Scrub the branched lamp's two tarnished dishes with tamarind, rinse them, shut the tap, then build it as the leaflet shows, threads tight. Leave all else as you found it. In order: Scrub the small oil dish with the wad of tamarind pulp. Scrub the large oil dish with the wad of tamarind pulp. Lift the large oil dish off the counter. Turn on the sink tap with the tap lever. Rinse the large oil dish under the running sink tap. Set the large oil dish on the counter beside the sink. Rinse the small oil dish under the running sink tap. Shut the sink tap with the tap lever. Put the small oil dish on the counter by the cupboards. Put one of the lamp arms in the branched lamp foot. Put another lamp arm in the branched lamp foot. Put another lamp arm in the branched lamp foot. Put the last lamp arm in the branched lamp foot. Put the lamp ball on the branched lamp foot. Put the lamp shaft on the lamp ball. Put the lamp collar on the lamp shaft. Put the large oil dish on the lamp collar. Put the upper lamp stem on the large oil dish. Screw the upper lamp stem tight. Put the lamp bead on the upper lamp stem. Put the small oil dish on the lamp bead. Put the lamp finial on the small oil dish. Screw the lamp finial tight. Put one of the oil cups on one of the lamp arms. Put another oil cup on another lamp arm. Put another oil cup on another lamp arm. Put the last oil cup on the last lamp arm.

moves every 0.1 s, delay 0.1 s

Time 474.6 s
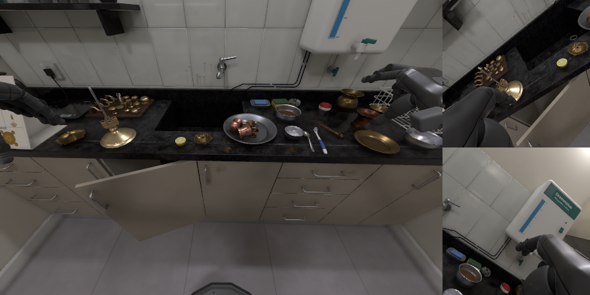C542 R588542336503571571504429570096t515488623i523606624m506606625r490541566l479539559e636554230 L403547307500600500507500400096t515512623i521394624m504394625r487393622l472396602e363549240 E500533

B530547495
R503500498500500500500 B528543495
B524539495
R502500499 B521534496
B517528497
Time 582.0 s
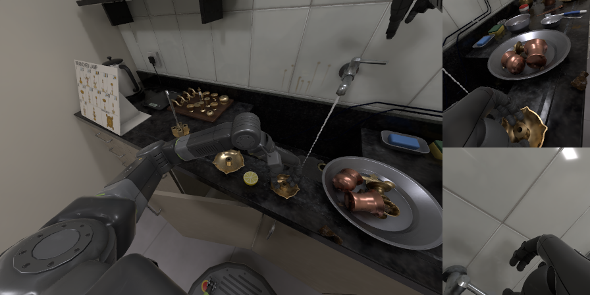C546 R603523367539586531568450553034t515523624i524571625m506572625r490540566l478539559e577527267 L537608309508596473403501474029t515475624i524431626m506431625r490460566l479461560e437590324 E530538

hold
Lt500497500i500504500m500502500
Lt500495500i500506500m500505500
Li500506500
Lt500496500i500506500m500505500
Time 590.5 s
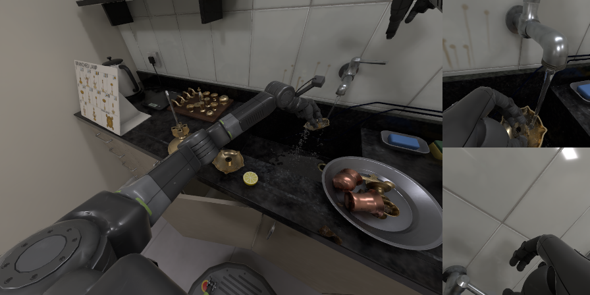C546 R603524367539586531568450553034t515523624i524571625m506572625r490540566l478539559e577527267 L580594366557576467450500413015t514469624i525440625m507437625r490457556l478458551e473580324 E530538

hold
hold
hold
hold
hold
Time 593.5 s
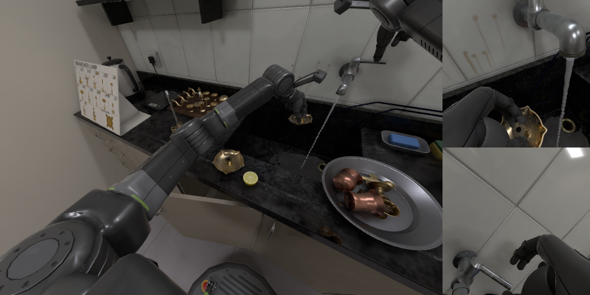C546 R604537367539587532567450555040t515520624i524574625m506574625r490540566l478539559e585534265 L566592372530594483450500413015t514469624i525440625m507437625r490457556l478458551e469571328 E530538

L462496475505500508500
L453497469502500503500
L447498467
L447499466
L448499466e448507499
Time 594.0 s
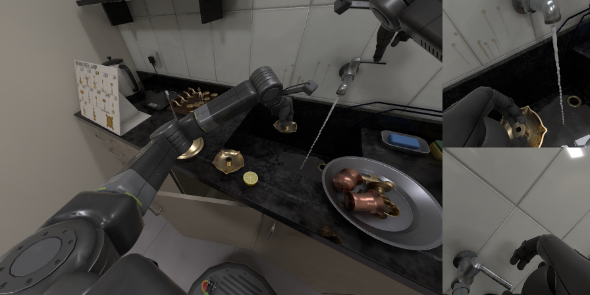C546 R604536367539587532567450555040t515520624i524574625m506574625r490540566l478539559e585534265 L544591359524596488451501413015t514469624i525440625m507437625r490457556l478458551e448575330 E530538

L451499467
L459498473
L470498479
L483499487
hold
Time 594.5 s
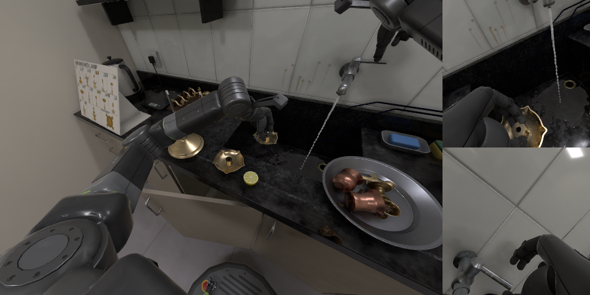C546 R604536368539587532567450555040t515520624i524574625m506574625r490540566l478539559e585534265 L527591347524596487451501413015t514469624i525440625m507437625r490457556l478458551e430577328 E530538

hold
hold
hold
hold
hold
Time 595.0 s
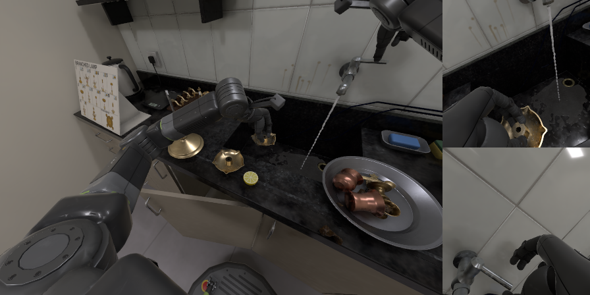C546 R604536368539587532567450555040t515520624i524574625m506574625r490540566l478539559e585534265 L527591347524596487451500413015t514469624i525440625m507437625r490457556l478458551e430577328 E530538

R504505501500499500500
R507512503
R509517504
R508516504
R507513504
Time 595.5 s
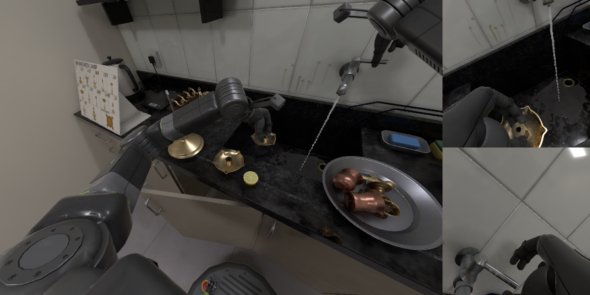C546 R607542370539587532566450556040t515520624i524574625m506574625r490540566l478539559e586537265 L527591347524596486451500413015t514469624i525440625m507437625r490457556l478458551e430577328 E530538

R506511503
R504507501
hold
hold
R500498498t500503500i500498500m500497500
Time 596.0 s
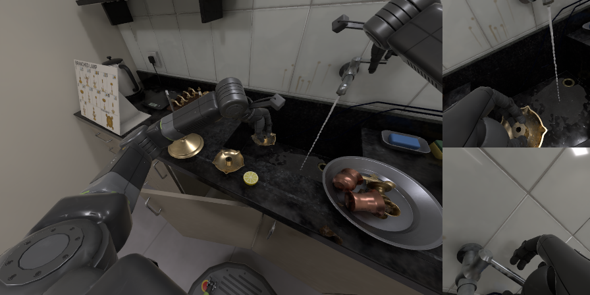C546 R608545371539587532566450556040t515520624i524574625m506574625r490540566l478539559e586539266 L527591347524596486450500413015t514469624i525440625m507437625r490457556l478458551e430577328 E530538

Rt500505500i500496500m500495500
Ri500496500m500495500
Rt500504500i500496500m500495500
Rt500503500i500496500m500495500
Rt500503500i500496500m500495500
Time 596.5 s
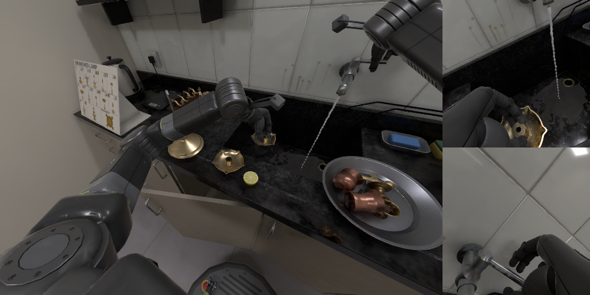C546 R608545371539587532566450556027t515526624i524569625m506567625r490540566l478539559e586539266 L527591347524596486451500413015t514469624i525440625m507437625r490457556l478458551e430577328 E530538

Rt500503500i500496500m500495500
Rt500504500i500496500m500495500
Ri500496500m500495500
Rt500504500i500496500m500494500
Rt500504500i500496500m500494500
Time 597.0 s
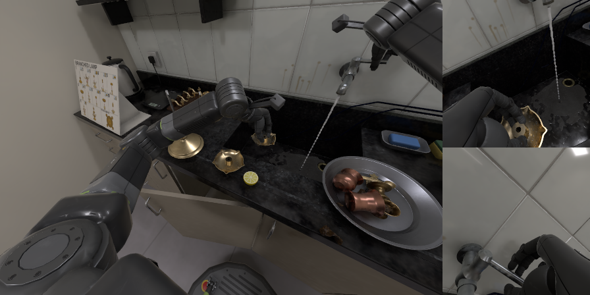C546 R608545371539587532566450556016t515530624i524562625m506559626r490540566l478539559e586539266 L527591347524596486451500413015t514469624i525440625m507437625r490457556l478458551e430577328 E530538

Rt500504500i500496500m500494500
Rt500504500i500496500m500497499
Rt500504500i499501500m500500499
Rt500504500
Rt499500500i499498500m500498500
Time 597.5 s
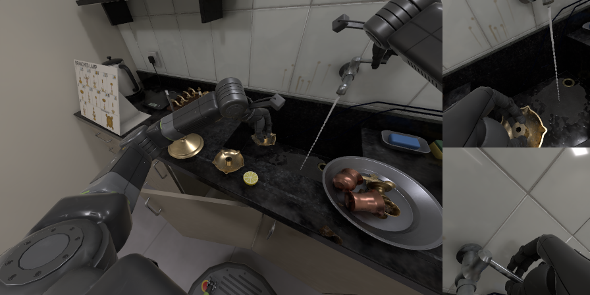C546 R608545371539587532566450556008t515536624i524561625m507557626r490540566l478539559e585539266 L527591347524596486451500413015t514469624i525440625m507437625r490457556l478458551e430577328 E530538

Rt500506498i500494499m499494498r500500499l501500499
Rt501510496i499492498m499492496r500500497l501500497
Rt502513495i499492497m499492496
Rt502513495r500500497l501500497
Rt501513495i499492497r500500497l501500497
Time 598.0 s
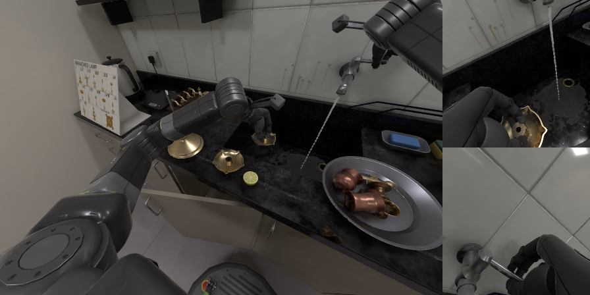C546 R608546371539587532566450556004t515537624i524559625m506554625r491540563l479539557e585539266 L526591347524596486450500413015t514469624i525440625m507437625r490457556l478458551e430577328 E530538

Rt501514495m500492496
Ri498491497r499500497l500500498
Rt502517494i498490497m500492496r499500497l500500498
R500497498500498500500t502518493i498490496m499491495
R502497499501495500500t502519493i498489496r500501497l500501498
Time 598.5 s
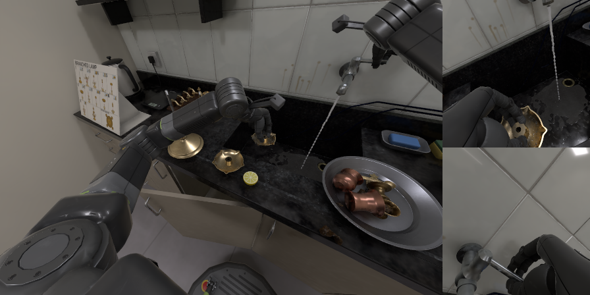C546 R608546371538587532566450556003t515538623i523558625m507554625r490540559l479539553e586539266 L526591346524596486451500413015t514469624i525440625m507437625r490457556l478458551e430577328 E530538

R504497501501492500500
R506496502501491500500i498490497l500501499
R508497502500490500500t502520492i499492497m500494497r500501499l500501499
R508497503500490500500
R508497503501490500500
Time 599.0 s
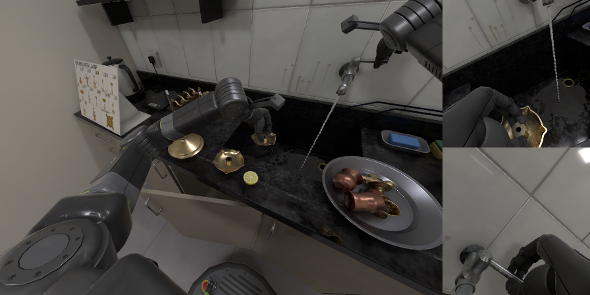C546 R611546373533587537557450565003t515536624i523556625m507551624r490541556l478541551e591541263 L527591347524596487451500413015t514469624i525440625m507437625r490457556l478458551e430577328 E530538

R507497504501491500500t502521491r500502499l500501500
R506496504501490500500
R506496505500490500500
R506496505500490500500
R505496505501491500500
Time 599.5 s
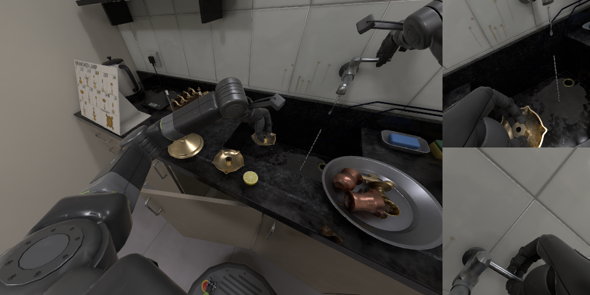C546 R613546376526587542546450574002t515536624i523555624m507552624r490543556l478542551e592542262 L526591347524596487451500413015t514469624i525440625m507437625r490457556l478458551e430577328 E530538

R504496505501491500500
R504496505501492500500
R503496504501493500500
hold
Rt502511497i500498500m499498499
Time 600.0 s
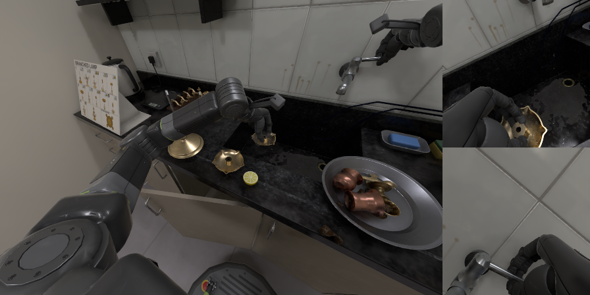C546 R615546378521587545537450578001t514536624i523554624m507551624r490543556l478542551e592543262 L526591347524596487450500413015t514469624i525440625m507437625r490457556l478458551e430577328 E530538

Rt500501500i500501500m500501500
Rt500499500i500502500m500502500
Rt500500499i500503500m501503500
Rt501501499i500503500
Rt501501499i500503500m500503500
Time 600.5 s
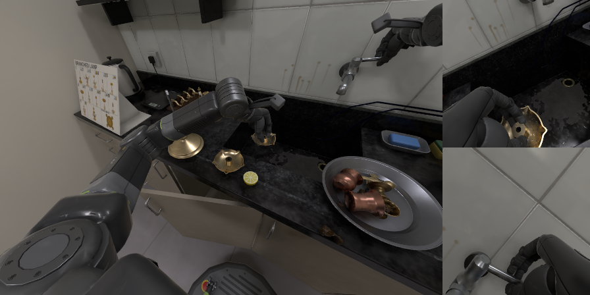C546 R615545378521586546537450578009t514531624i523556624m507554624r490543556l478542551e592542262 L527591347524596486451500413015t514469624i525440625m507437625r490457556l478458551e430577328 E530538

Rt501494500i500510501m500512501r500498504l500499503
Rt501489499i501514501m500516501
Rt502488500i501511501m500514501r500498507l501498506
R500499498t501495500l500499503
Rt500500501l500500503
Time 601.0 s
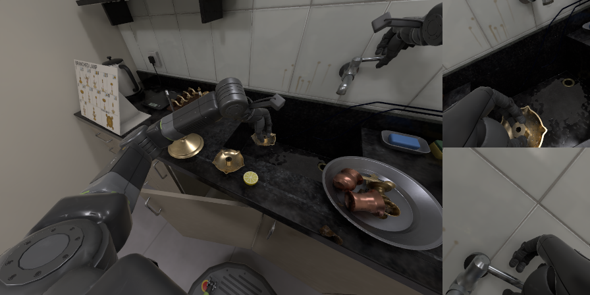C546 R615545378521586546537450578036t515520624i524570625m507571625r490541563l478540556e592542262 L527591347524596487450500413015t514469624i525440625m507437625r490457556l478458551e430577328 E530538

Ri500501500m499501500r500500502l500500502
Rr500500502
Rt500501500
Rr500500502l501500501
hold
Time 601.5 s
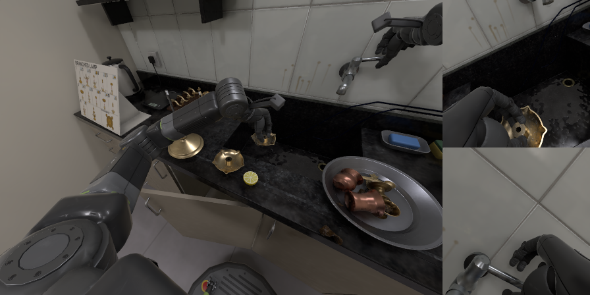C546 R615545378521586546537450578035t515522625i524571625m506572625r490541565l478540558e592542263 L526591347524596486451500413015t514469624i525440625m507437625r490457556l478458551e430577328 E530538

hold
R497489492l500499501 L488494499500497500500
R494479486e508490491 L474489498500494500500
R489473477 L458484498501490501500
R484477470 L450481497501489501500
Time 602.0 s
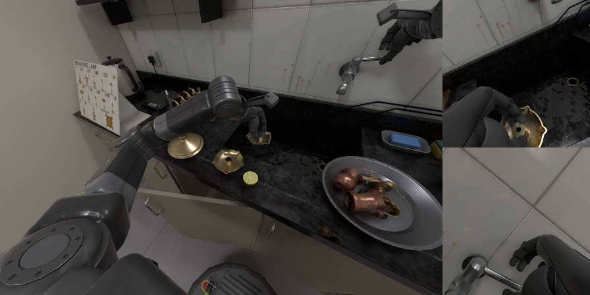C546 R613539374521586546537449578035t515522625i524571625m506572625r490541566l479539560e595539259 L518589346525596488457500410015t514469624i525440625m507437625r490457556l478458551e423575326 E530538

R480487462 L446480497500488501500
R478494458 L446480497500488501500
R480499462 L446480498500487501500e457481482
R485499471 L446481498500487501500e458479479
R492499484 L444482499499487501500e456478474
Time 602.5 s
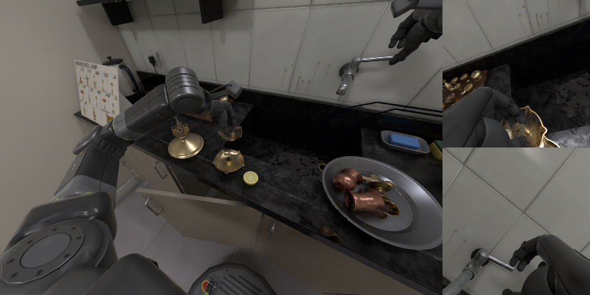C546 R604536358521586546537449578035t515522625i524571625m506572625r490541566l479539560e607542248 L492580346526597495477501403015t514469624i525440625m507437625r490457556l478458551e402567318 E530538

R497500493 L443484498499487501500
L443486499500486501500
L443490499500485501500
L443493500500484500500
L442495501500483500500
